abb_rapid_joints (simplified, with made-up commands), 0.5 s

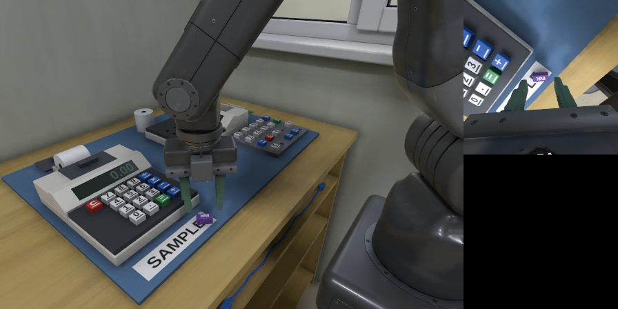R joints -34 32 113 0 35 78, 387 141 56, 0 0 -100, -69 -72 0, 44. Torso joints 414. Base. Camera 113 409 377, 54 -68 -50, -78 -62 1
MoveAbsJ [-33.8,32.2,113.2,0.1,34.9,77.5], v10, fine, tool0;
g_MoveTo 43.7;
Set_torso [413.6];
Set_base [0.0,0.0,0.0];

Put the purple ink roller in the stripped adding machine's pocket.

MoveAbsJ [-33.8,35.6,113.8,0.0,30.9,78.1], v50, fine, tool0;
Set_base [-0.2,0.0,0.0];
